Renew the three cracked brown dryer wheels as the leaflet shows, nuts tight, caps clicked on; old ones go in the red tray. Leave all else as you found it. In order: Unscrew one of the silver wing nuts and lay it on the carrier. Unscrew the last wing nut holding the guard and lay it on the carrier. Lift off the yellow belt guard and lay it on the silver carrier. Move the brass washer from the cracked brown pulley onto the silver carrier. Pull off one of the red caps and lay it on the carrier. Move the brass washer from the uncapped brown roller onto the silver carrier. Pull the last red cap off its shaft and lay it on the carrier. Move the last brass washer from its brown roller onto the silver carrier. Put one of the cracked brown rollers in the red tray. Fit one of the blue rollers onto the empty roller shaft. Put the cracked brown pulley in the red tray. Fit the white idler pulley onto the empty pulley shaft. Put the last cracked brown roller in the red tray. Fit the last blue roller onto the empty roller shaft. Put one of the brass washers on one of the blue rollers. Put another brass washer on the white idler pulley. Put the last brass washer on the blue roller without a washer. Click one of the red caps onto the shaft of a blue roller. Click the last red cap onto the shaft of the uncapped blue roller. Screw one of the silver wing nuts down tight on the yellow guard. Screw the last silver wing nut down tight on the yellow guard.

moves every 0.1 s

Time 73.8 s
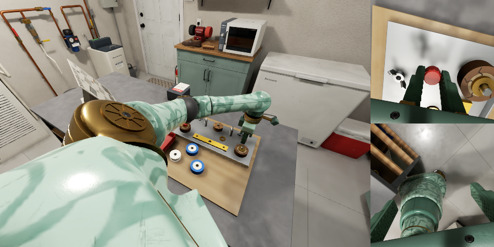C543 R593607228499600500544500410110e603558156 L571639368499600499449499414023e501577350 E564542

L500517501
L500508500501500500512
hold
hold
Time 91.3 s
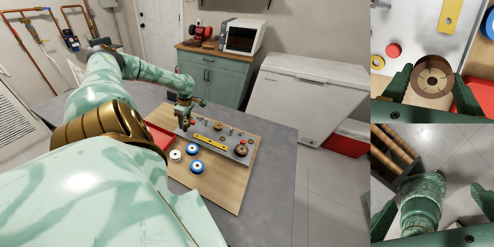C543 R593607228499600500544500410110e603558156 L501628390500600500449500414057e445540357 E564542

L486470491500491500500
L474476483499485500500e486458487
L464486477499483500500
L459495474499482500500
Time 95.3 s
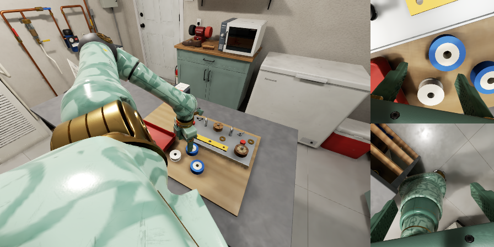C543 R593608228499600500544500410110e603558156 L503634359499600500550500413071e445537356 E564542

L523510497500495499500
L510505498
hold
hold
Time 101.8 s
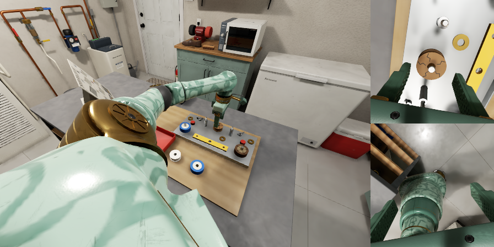C543 R593608228499600500544500410110e602558156 L543628390499600499449499414063e480571358 E564542

hold
hold
hold
hold
L500515500
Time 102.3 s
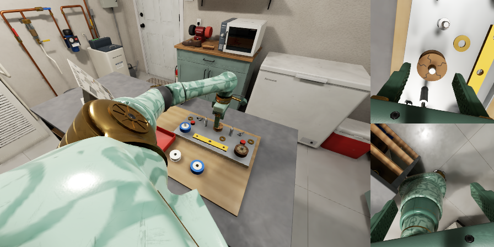C543 R593608228499600500544500410110e603558156 L544628390500600500449499414063e480571358 E564542

L500528500
L500525500
L500514500501500500500
hold
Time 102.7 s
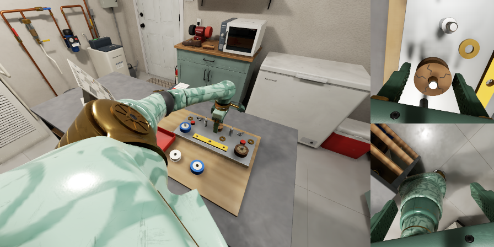C543 R593608228499600500544500410110e603558156 L544638390500600500449499414063e481575356 E564542

hold
hold
L500500500500500500460
L500500500500500500460
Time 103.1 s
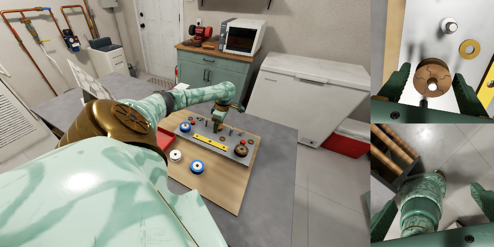C543 R593608228499600500544500410110e603558156 L544639390500600500449500414054e481575356 E564542

L500499500500500500460
L499499500500500500490
L499497500500500499490
L500487500500500499490
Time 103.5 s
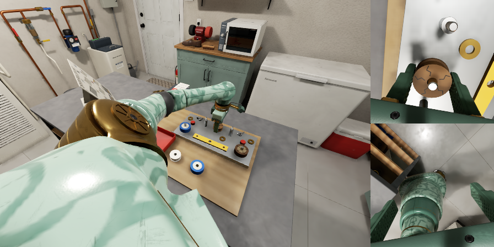C543 R593608228499600500544500410110e603558156 L544638391500600500449500414049e481575356 E564542

L500476499500500500500
L500470499
L497469499500499500500
L483471497500494500500
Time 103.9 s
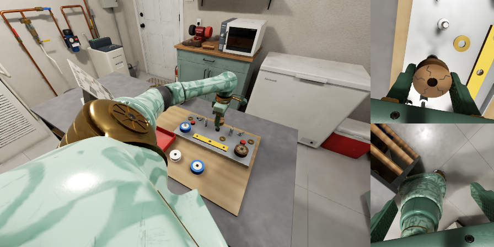C543 R593608228499600500544500410110e603558156 L543626390500600500449501414049e478570358 E564542

L467475494499490501500
L456483491499487500500
L451491490499486500500
L450496489499486501500
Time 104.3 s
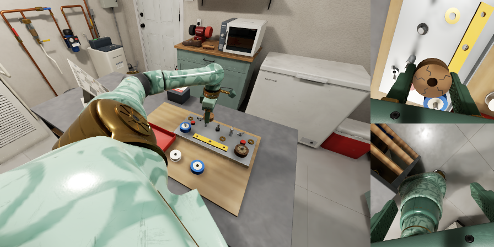C543 R593608228499600500544500410110e603558156 L527619387501600501466501406049e459559360 E564542

L450498489499487501500
L449499489499487500500
L449500489499486500500
L449502490499486500500e477450484
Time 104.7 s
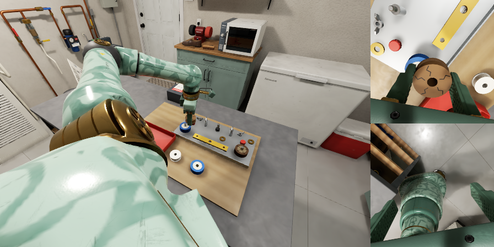C543 R593608228499600500544500410110e603558156 L505618382500600501485501401049e444535356 E564542

L449504490499486500500
L449507490499486500500
L450510490499486500500
L453516490500487500500
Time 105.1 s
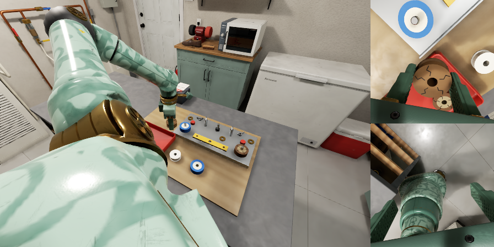C543 R593607228499600500544500410110e603558156 L483621378501600500507500400049e436519348 E564542

L457522491500487501500
L469526494500488501500
L482527497500490500500
L492518498
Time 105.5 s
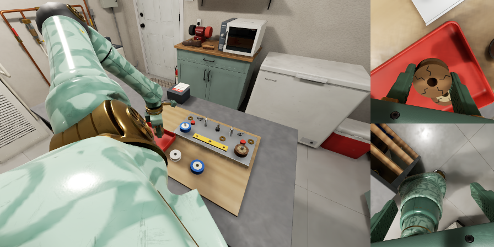C543 R593607228499600500544500410110e603558156 L469632375500600500525500403049e435520348 E564542

hold
L499499499
hold
L500502500
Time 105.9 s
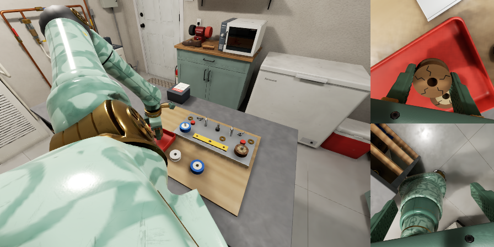C543 R593607228499600500544500410110e603558156 L468634375500600500525500403049e436520348 E564542

L500512501
L500521500
L500520500
L500515500500499500500
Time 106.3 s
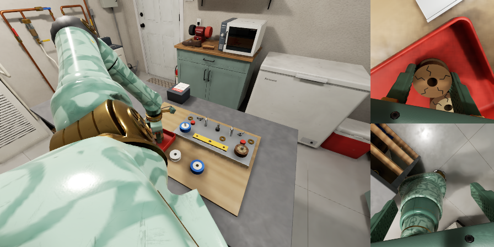C543 R593607228499600500544500410110e603558156 L468641375500600500525500403049e437525351 E564542

L500509500
L500504500500500500512
hold
hold
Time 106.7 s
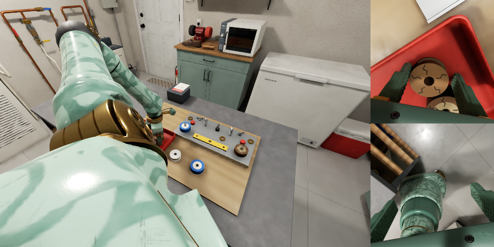C543 R593607228499600500544500410110e603558156 L468643376500600500526500403061e438527352 E564542

hold
L500502499499500500500
L501489498499496501500
L503473495499492501500
